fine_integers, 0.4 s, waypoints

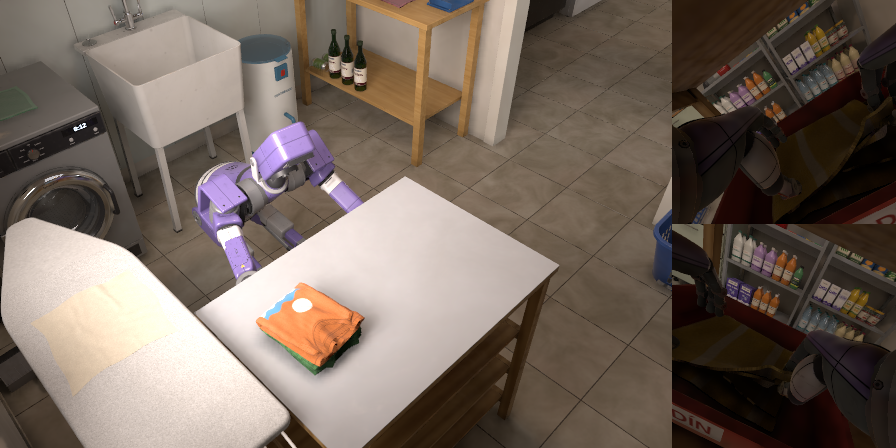R 795 -54 549, 18 21 -96, 98 -1 18, 1, tips 11 41 122, 16 58 125, 4 57 124, -13 51 122. L 804 100 574, 34 -3 -94, -94 1 -34, 62, tips 15 -8 124, 21 -85 125, 4 -85 125, -13 -86 122. Base. Camera 1569 -947 2102, -55 49 -67, 69 73 -3
79481,-5418,54909,-21722,-22027,-4307,138,1126,4077,12239,1646,5762,12536,398,5669,12422,-1293,5125,12180,80387,10031,57427,-20289,20598,-3930,6216,1482,-817,12428,2113,-8546,12545,427,-8520,12519,-1256,-8619,12188,0,0,0

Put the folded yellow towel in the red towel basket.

79061,-5570,55309,-21918,-22144,-4714,0,1894,6994,10742,1993,3637,11617,460,4767,12002,-1294,5117,12181,80377,10099,57393,-20328,20628,-3866,6235,1497,-850,12423,2109,-8564,12545,431,-8539,12522,-1252,-8637,12189,42,27,1
